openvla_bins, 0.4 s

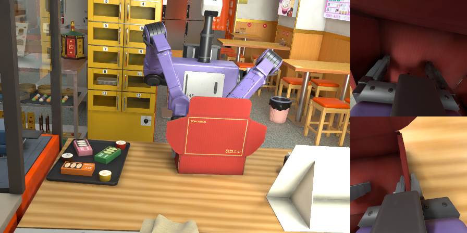R 7 155 1448, -7 99 -14, -99 -9 -14, 14. L 178 184 1476, -8 94 32, -99 -5 -11, 94. Base. Camera 650, 8 -94 -32

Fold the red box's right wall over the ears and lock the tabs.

128 129 129 128 128 130 77 128 127 128 128 128 128 254 128 128 128
